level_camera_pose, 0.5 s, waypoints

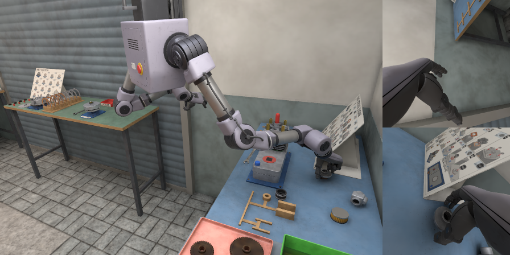R 554 672 915, 2 100 1, 88 -2 48, 73, tips 15 3 124, 25 91 125, 5 90 125, -11 40 66, -27 38 59. L 2 537 1465, -11 74 67, -96 8 -25, 96, tips 15 12 123, 26 -105 124, 5 -106 125, -16 -106 122, -40 -102 103. Base. Camera 707, -2 42 91, 100 6 0
R638668479502600501588498548073t500500500i500500500m500500500r500500500l500500500 L501634616489574567404508475096t500500500i500500500m500500500r500500500l500500500 B500500500

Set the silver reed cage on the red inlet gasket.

R638668479502600501588498548055t500511500i499490500m500492500r500500499
